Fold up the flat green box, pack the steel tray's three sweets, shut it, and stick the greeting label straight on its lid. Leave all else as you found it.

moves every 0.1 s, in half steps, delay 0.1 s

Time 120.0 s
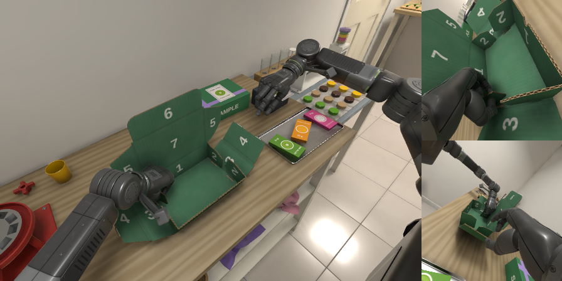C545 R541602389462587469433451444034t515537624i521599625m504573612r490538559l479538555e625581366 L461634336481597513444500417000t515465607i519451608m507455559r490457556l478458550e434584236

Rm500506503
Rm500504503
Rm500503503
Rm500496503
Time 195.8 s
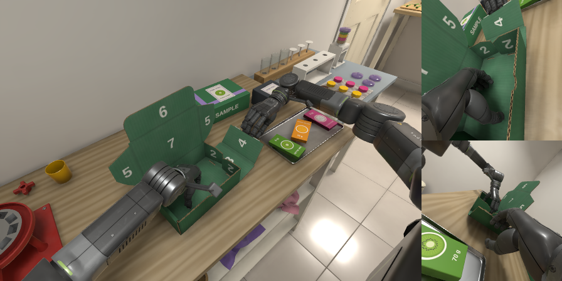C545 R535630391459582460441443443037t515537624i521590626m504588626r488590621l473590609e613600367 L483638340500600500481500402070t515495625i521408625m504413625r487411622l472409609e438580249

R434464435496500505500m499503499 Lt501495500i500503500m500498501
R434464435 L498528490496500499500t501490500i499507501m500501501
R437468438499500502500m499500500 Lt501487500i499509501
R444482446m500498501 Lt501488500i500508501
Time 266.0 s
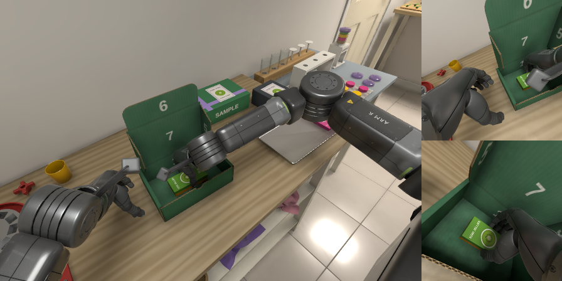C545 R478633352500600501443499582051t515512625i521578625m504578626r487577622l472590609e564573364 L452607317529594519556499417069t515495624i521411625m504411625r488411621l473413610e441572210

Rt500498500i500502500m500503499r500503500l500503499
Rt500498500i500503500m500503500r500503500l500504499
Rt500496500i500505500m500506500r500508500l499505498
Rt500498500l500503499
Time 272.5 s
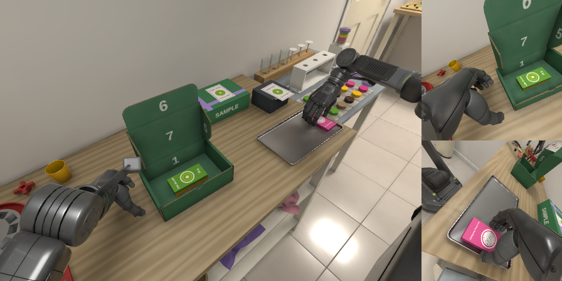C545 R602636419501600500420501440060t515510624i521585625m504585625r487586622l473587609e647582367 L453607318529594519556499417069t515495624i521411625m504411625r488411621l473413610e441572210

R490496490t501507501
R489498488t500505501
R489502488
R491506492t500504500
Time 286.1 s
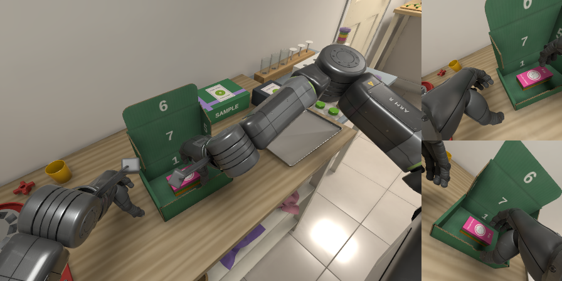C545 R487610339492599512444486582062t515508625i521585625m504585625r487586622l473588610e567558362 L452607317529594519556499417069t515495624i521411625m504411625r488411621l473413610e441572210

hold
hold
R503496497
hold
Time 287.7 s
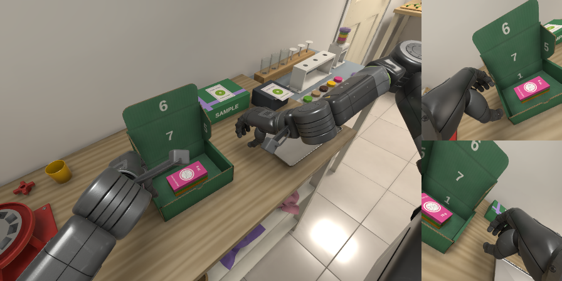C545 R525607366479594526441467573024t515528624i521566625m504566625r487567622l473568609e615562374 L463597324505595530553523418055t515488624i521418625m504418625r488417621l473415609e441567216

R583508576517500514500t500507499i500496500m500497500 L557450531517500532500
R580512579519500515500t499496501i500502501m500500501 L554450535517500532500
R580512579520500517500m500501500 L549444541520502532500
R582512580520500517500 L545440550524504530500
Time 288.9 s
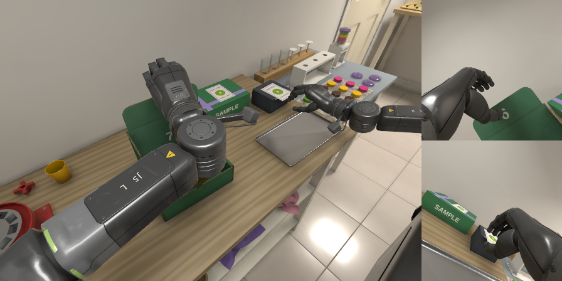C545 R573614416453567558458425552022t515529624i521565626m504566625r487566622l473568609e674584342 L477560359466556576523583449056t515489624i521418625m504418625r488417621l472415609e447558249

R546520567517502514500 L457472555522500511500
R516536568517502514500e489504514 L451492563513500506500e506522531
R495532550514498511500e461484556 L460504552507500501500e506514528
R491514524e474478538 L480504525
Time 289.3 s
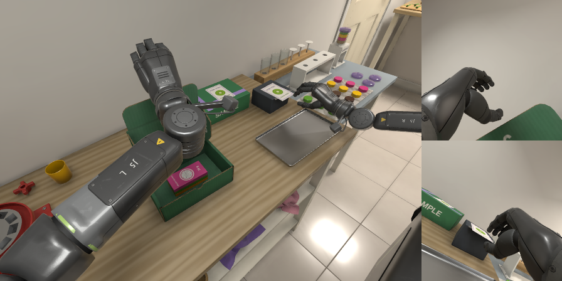C545 R581620431448555565466417543022t515529624i521565626m504566625r487566622l473568609e673587343 L468556372463543582517590460056t515489624i521418625m504418625r488417621l472415609e447562254

L497496500
R501498493
hold
hold
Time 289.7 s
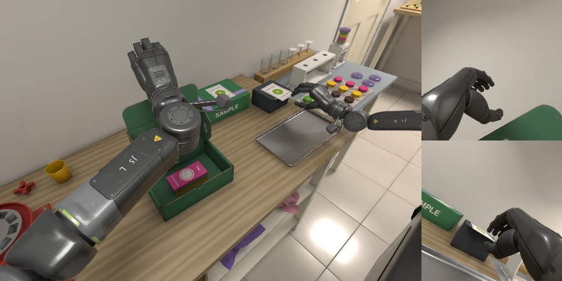C545 R580621432446553566467415541022t515529624i521565626m504566625r487566622l473568609e670584348 L467556373463542583518591461056t515489624i521418625m504418625r488417621l472415609e448563256

hold
R497498497 L496498499
R496498499
hold
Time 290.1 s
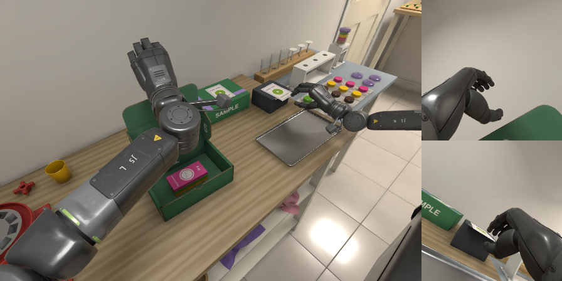C545 R580621432446553566467415541022t515529624i521565626m504566625r487566622l473568609e670584348 L466556374463542583518591461056t515489624i521418625m504418625r488417621l472415609e448563256

L498498496
hold
hold
L502510494
L504522493
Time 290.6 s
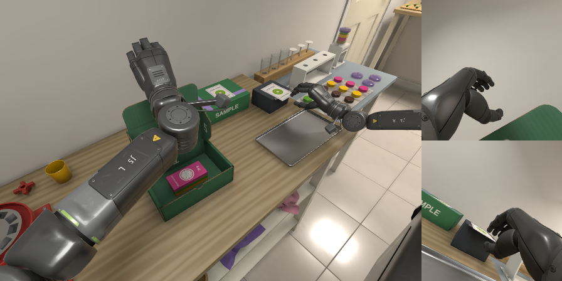C545 R580621433446553566467415541022t515529624i521565626m504566625r487566622l473568609e670584348 L466556374463542583518591461056t515489624i521418625m504418625r488417621l472415609e448563256

L502534491
L502536491
L508542484502500501500e494522495
L515552476503500503500t499509500e494526495
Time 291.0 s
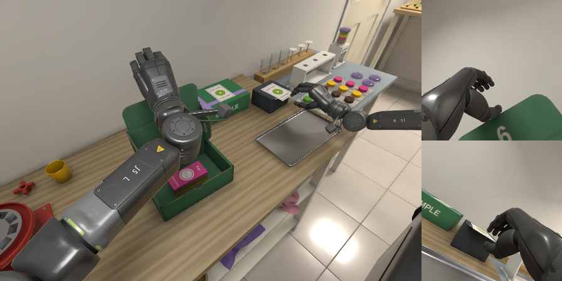C545 R580621432446553566467415541022t515529624i521565626m504566625r487566622l473568609e669584348 L467561372463541583517591462046t515478624i521418625m504418625r488417621l472415609e447567255

L513564477503500503500t500517501
L510574482502500501500t500526502
L509580486493502496500t500535503
L507570488485500493500t500536501
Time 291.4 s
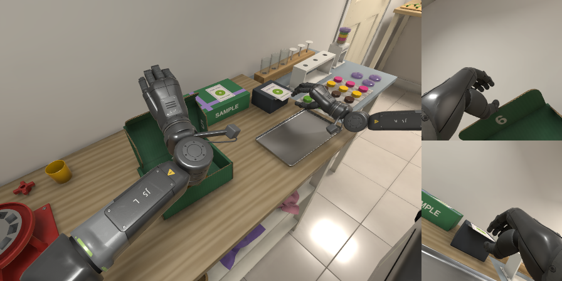C545 R580621432446553566467415541022t515529624i521565626m504566625r487566622l473568609e669584349 L471570366462539584516592464045t515477624i521418625m504418625r488417621l472415609e445572253

L509538486476500488500t500523498e499482494
L507526488467500486500
L503514497463500485500t499512498
L495510506462500484500t498507499
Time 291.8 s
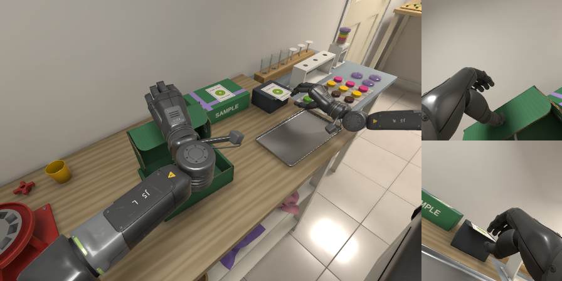C545 R580621433446553566467415541022t515529624i521565626m504566625r487566622l473568609e670584348 L473578364466554577522584451065t516497624i521418625m504418625r488417621l472415609e445571252

L490510512462500484500t498505499
L490510512463500482500t498502500e515454513
R497498497 L491510511463500482500t498500500e517454517
L491508511461500484500t498499500
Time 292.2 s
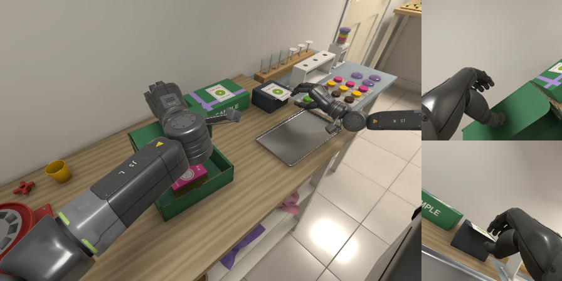C545 R580621433446553566467415541022t515529624i521565626m504566625r487566622l473568609e670584348 L472580366474578557532563429065t516497624i521418625m504418625r488417621l472415609e447562254

L492508509462500484500t498498499
L492512509463500482500t498497499
L494512511463500482500t498497500
L494514511462500484500t499497500
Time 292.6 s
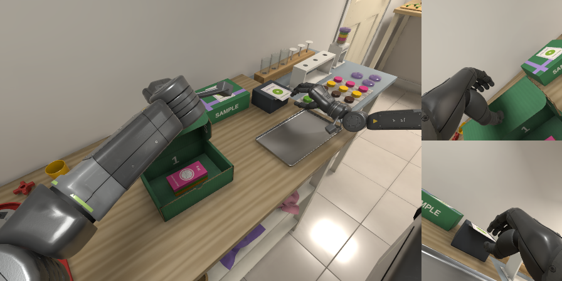C545 R580621432446553566467415541022t515529624i521565626m504566625r487566622l473568609e669583349 L471583367485593534538537415060t515492623i521418625m504418625r488417621l472415609e451555258

L494516508463500485500t499497500
L494516508466500485500t499497500
L495512503478500489500
Lt500497501
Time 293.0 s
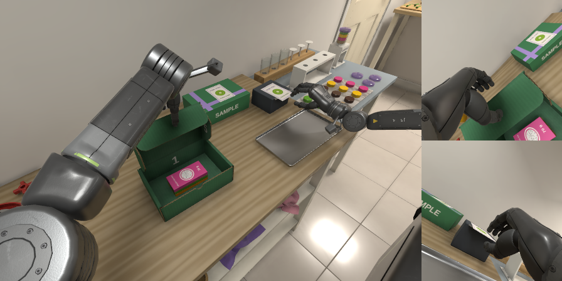C545 R580621432446553566467415541022t515529624i521565626m504566625r487566622l473568609e669583349 L471586368496600509541510409057t514489623i521418625m504418625r488417621l472415609e457553266

hold
hold
hold
L498508499488500495500t500494500i500505500m500505500r500505500l500506500
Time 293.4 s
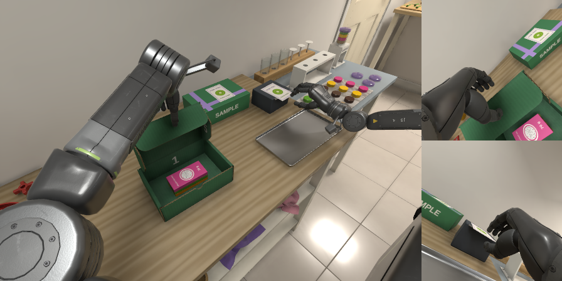C545 R579621432446553566467415541022t515529624i521565626m504566625r487566622l473568609e669583349 L471586368497600507541508409055t515488624i521418625m504418625r488417621l472415609e458553268

L501512496478500489500t500495500
L511518480482500490500t500495500i500505500m500505500r500505500l500506500
L523520459496500499500t501496500i500505500m500505500r500505500l500505500e485496474
L529526446506500502500t501501500i500505500m500505500r500505500e472498459
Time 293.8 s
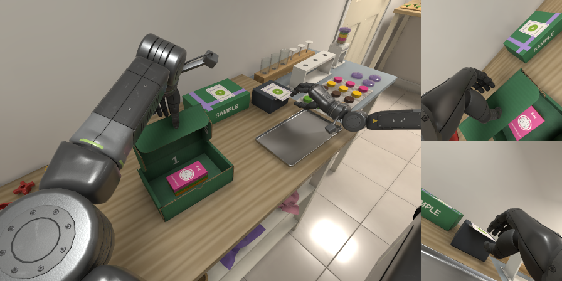C545 R580621433446553566467415541022t515529624i521565626m504566625r487566622l473568609e669583349 L472587367502600496541495409047t514484624i521423625m504422625r488422621l472421609e460553271

L531532443509498505500t501494500i500502500m500501500r500505500l500503500e470502455
L530538447513498506500t501495500e472504456
L531542450519500508500t501492500i500502500m500500499r500504500l500503500e472510456
L528544453524500512500t501495500i500505500m500501500
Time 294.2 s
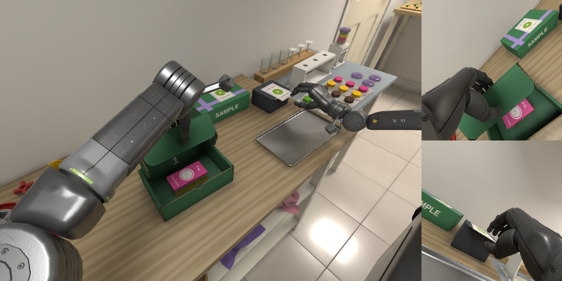C545 R579621432446553566467415541022t515529624i521565626m504566625r487566622l473568609e670584348 L479594355499600503541503409041t515481624i521425625m504425625r488428621l472425609e454553262

L524548458528500513500i500505499
L521550463533500514500
L518556466534500515500t500494499
L515558469536500516500i500502500
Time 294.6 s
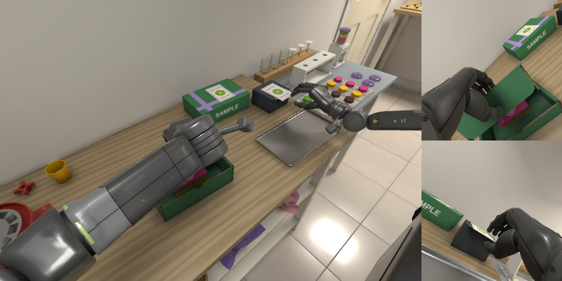C545 R580621432446553566467415541022t515529624i521565626m504566625r487566622l473568609e670584348 L484602348489597523540526412041t515483625i521427625m504426625r488430621l472427609e449557254

L513558472537500515500
L511552478535502514500e490556500
L510546482531502513500
L507530488521500507500
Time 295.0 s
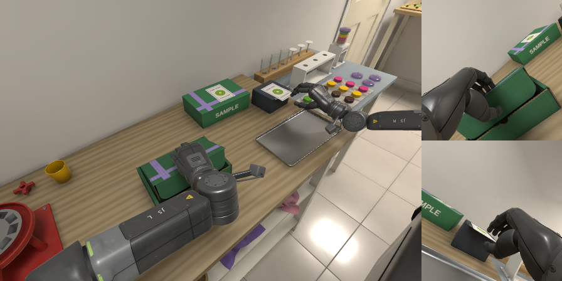C545 R580621432446553566467415541022t515529624i521565626m504566625r487566622l473568609e670584348 L486613344479586546535550421042t515482624i521426625m504425625r488430621l472427609e445567252

L504512495509500502500
hold
hold
hold
L495494503497502497500t500497500i500502500
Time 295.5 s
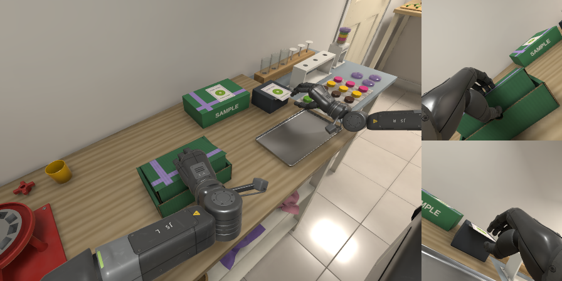C545 R580621432446553566467415541022t515529624i521565626m504566625r487566622l473568609e670584348 L487615343477583551534556424042t515482624i521426625m504425625r488430622l472427609e445572252

L491488508494502498500t501500500i500501500m500501500
L493492502t500501500i500499500m500499500r500499500l500499500
L501500493498500499500t500501500i500498500m500498500r500498500l500498500
L504506485t499502500i500498500m500497500r500497500l500497500
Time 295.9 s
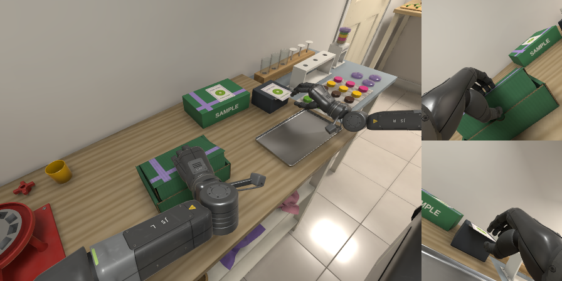C545 R580621432446553566467415541022t515529624i521565626m504566625r487566622l473568609e670584348 L486614344478585549534553422045t515484624i521424625m504425625r488429622l472427609e445570252

L507510485t500503500i500498500m500497500r500497500l500496500
L510524482t500507500i500493500m500492500r500488500l501491500
L512534479i500493500m500492500r500486500l500489500e499518504
L510538482t500504500i499494500m500494500r500488499e497522503
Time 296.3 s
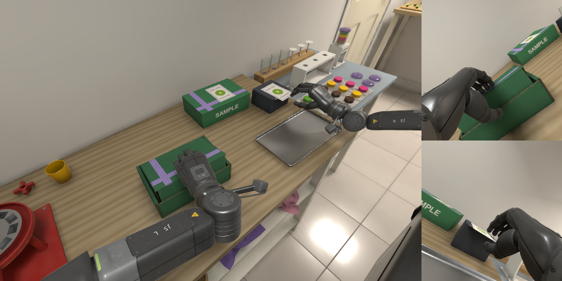C545 R579621432446553566467415541022t515529624i521565626m504566625r487566622l473568609e670584348 L487618341478585548534553422057t515489624i521416625m504417626r488420622l473419609e444572251

L507538488m500497499r500497500e501522508
L504538493m500500499r500502500
L501530496i500501500
L500518497i500503500m500503500
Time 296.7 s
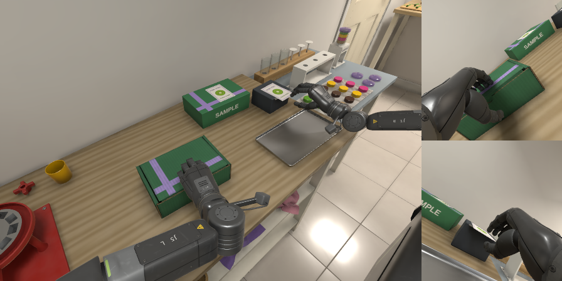C545 R579621432446553565467415541022t515529624i521565626m504566625r487566622l473568609e670584348 L489625340478585549534553422065t515491624i520411625m504411625r488414622l472414609e444577252

Lm500504500
Li501503500m500505501
Li501504500
Lm500506500
R491498508 L500478497i500504500m501507500
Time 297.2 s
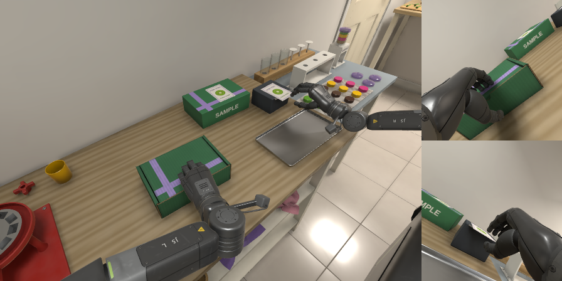C545 R580621432446553566467415541022t515529624i521565626m504566625r487566622l473568609e670584348 L489626339478584549534554423064t515491624i521413625m504411625r488415622l472414609e444579253

R478502523 L501436493m501508500e497454487
R470502533e463486539 L492414494496508499500m500503500e497434466
R472500531e466492532 L477432497490520502500i500499500m500499500
R481500520e476504519 L473462498489522501500m500497500
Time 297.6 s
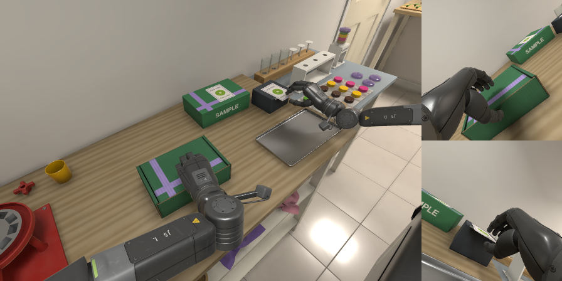C545 R576622437446553565467415541022t515529624i521565626m504566625r487566622l473568609e665582353 L489616339479585548533552421059t515491624i521417625m504419625r488415622l472414609e444571250

L483482499494514501500m500498500
hold
hold
hold
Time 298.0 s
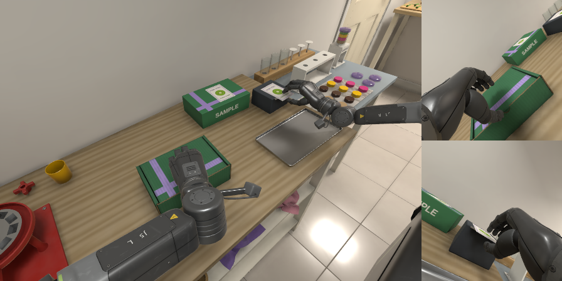C545 R574622440446553565467415541022t515529624i521565626m504566625r487566622l473568609e662582356 L485612339484587546524548416060t515491624i521416625m504416625r488415622l472414609e443566242

hold
L498498496
L499496494
R500496497 L499496494
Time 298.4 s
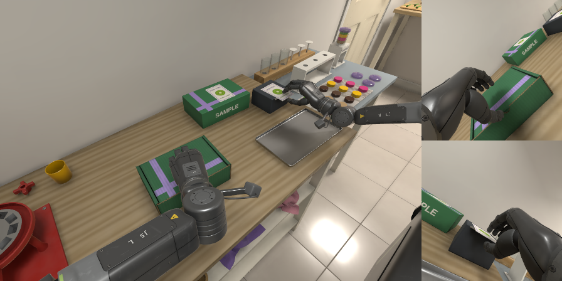C545 R574622440446553566467415541022t515529624i521565626m504566625r487566622l473568609e662582356 L485612339484587546524548416060t515491624i521416625m504416625r488415622l472414609e443567242

hold
R500496497
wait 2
Rt500505500i500494500m500495500r500494500l500495500
hold
Rt500505500i500493499m500495500r500494500l500495500
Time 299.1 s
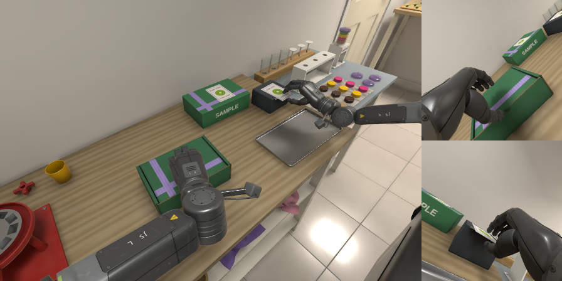C545 R574622440446553566467415541020t515530624i521564626m504565625r487565622l473567609e663582356 L485612339483587546524549416060t515491624i521416625m504416625r488415622l472414609e442566241

Rt500504500i500493499m500495500r500494499l500495500
Rt500504500i500494500m500495500r500494500l500495500
Rt500504500m500495500r500494500l500495500
Rt500504500i500495500m500495500r500495500l500495500
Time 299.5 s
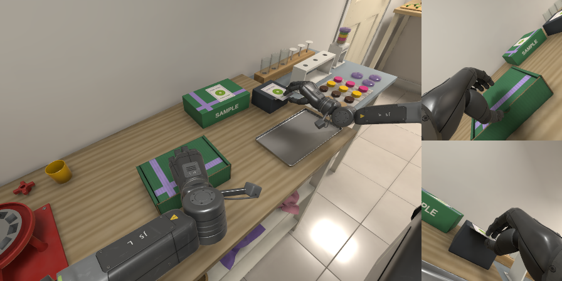C545 R574622440446553566467415541006t515536624i521555625m504558625r487557622l473560609e663582356 L485612339483587546524549416060t515491624i521416625m504416625r488415622l472414609e442566241

Rt500505500i500499500m500495500r500496500l500495500
Rt500502499i500498499m500500499r500495500l500494500
Rt501506497i499496498m500500499
R500498497t501510496i499493497m500499498r501497499
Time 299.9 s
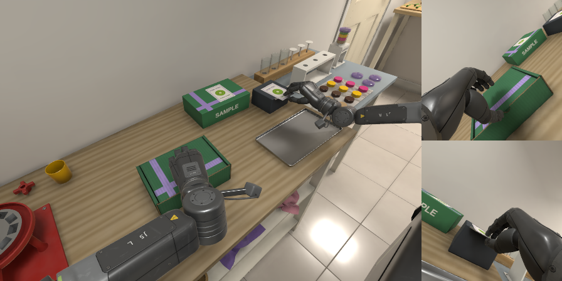C545 R574622439446553566467415541002t515537625i521554626m504554625r487551622l472552609e663582356 L485612339483587546524549416060t515491624i521416625m504416625r488415622l472414609e442566241

Rt502512496m500498499r501497498
R502490494r501496498 L490498497496506502500
R503474490500500500500t501510497r501496498 L474498500489520501500
R508450484 L459496500483532502500
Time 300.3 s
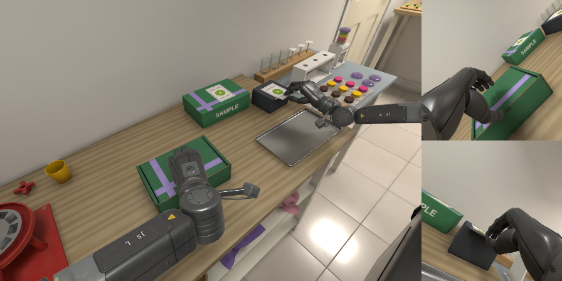C545 R574621439446553566467415541000t515540624i521553625m504554624r487551622l472551609e663582355 L485612339484588545522548415060t515491624i521416625m504416625r488415622l472414609e442566241

R513428477i500493497m501497499r500498499 L454492499483536502500
R512412473t501507498 L457492498483536504500
R501404470t501506498 L457494501482536503500e517438483
R482420462i499494498 L461496504483534502500
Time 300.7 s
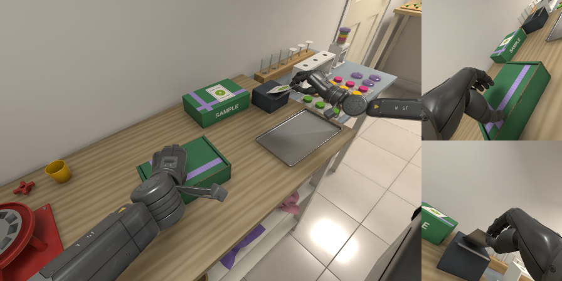C545 R576606435447553566467415541000t515541623i521552625m504554625r488548621l472551609e669583349 L476612339492593536497535407060t515491624i521416625m504416625r488415622l472414609e442560231

R459450453501500498500 L463492504486530501500e520444504
R444478446501502498500 L466494503487526503500e506484505
R432490441 L466496503487526503500e489530504
R423494434501502498500 L462498502485530503500e481558510
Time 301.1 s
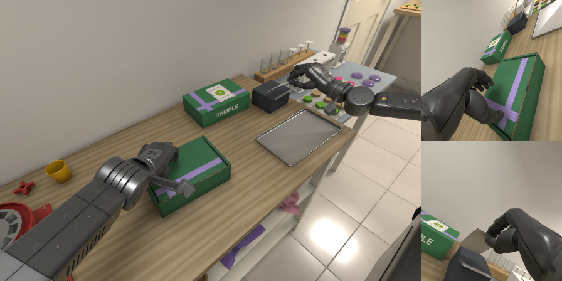C545 R568598426447553566467415541000t515541623i521552625m505554625r487548621l472551609e671582347 L469611340497596527478526406060t515491624i521416625m504416625r488415622l472414609e445550231

R415496430 L460496501483536502500
R413498426 L459496503482538503500
R413498426501502498500 L461496504482538503500
R413498426 L462496502483536504500
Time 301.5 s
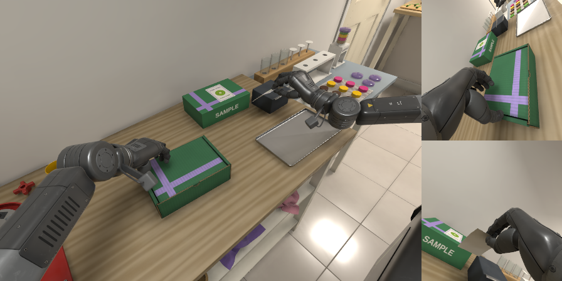C545 R551597412448553567466415541000t515541623i521552625m505553625r487548621l472551609e663580355 L460611340501599515455514411060t515491624i521416625m504416625r488415622l472414609e442561234

R413498426 L460496501483536504500
R412496425501502498500 L459496503482536503500
R412496425e382486555 L459496503482536503500
R412496425e372484548 L459496503482536503500
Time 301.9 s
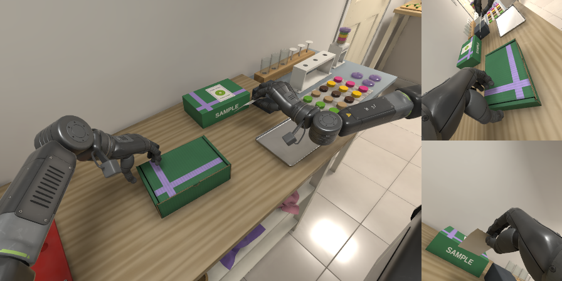C545 R533597397450553568466415541000t515541623i521552625m505553625r487548621l472551609e645578368 L452610341501600502434502425060t515491624i521416625m504416625r488415622l472414609e444565245

R415496424501502498500e367488538 L459494503482536503500
R415498424m500496498l500499500e363496527 L461494504482536503500
R415498424e362498516 L472496503486526504500
R413498426501502498500e357502504 L488498498
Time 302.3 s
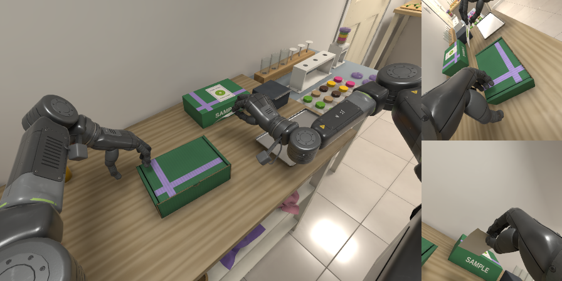C545 R517597384451553569466415541000t515541623i521552625m505553625r487548621l472550609e619576376 L445610341499600492419494441060t515491624i521416625m504416625r488415622l472414609e450566262

R413496423e359504492 L497498495
R411496422e363506481 L499496494500500500500
R412496425503500500500e372506470
R413498426501502498500e378508462
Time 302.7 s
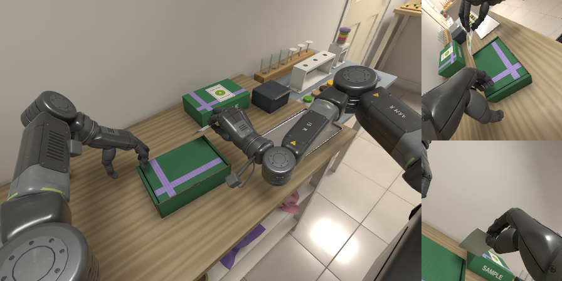C545 R499597369452553570466415541000t515541623i521552625m504553624r487548621l472550609e591576375 L443610341497599489416492446060t515491624i521416625m504416625r488415622l472414609e453566267

R415496427e385508454
R416498426e393510448 L501500498
R438498443503500500500e422508456
R472496471e465502479
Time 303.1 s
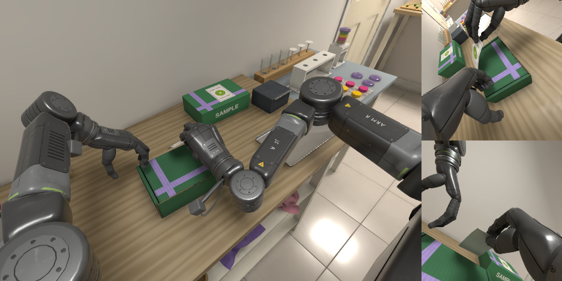C545 R479597352453553571465416541000t515541623i521552625m504553624r487548621l472550609e567578366 L443610341498599489416492446060t515491624i521416625m504416625r488415622l472414609e453566267

R497498495500500500500
hold
hold
hold
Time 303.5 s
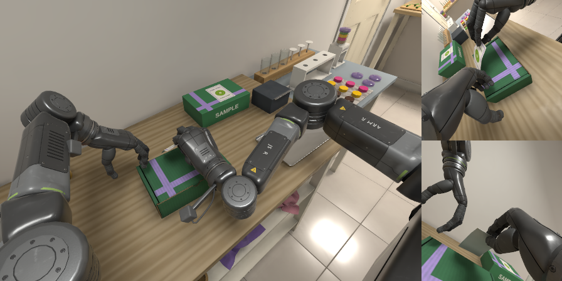C545 R477597351454553571465415541000t515541623i521552625m504553624r487548621l472550609e562578363 L443610341498599489416492446060t515491624i521416625m504416625r488415622l472414609e453566267

hold
R504498501 L506498499
hold
hold
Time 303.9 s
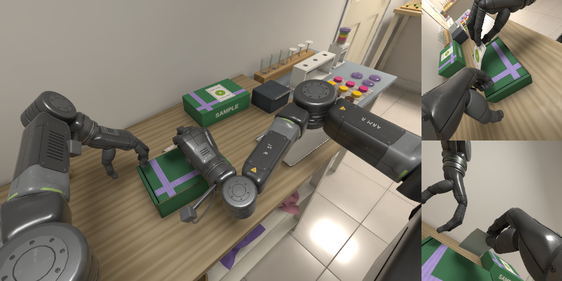C545 R477597351454553571465416540000t515541623i521552625m504553624r487548621l472550609e562578363 L443610341498599489416492446060t515491624i521416625m504416625r488415622l472414609e453566267

hold
R503502500 L507498501
R503518500 L532506505
R506532499 L555512512
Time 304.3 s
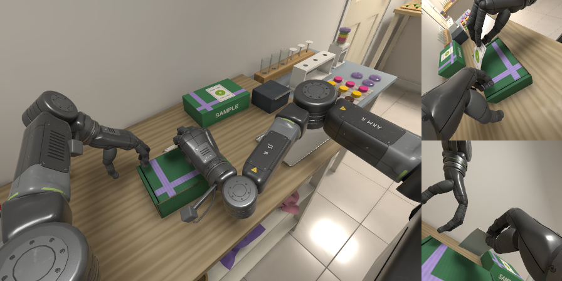C545 R477598351454553571465415540000t515541623i521552625m504553624r487548621l472550609e562579363 L444610342498599489416492446060t515491624i521416625m504416625r488415622l472414609e453566267

R505534497 L545510508e497498497
R505530497 L520502504
R509528489
R512532482e492518494
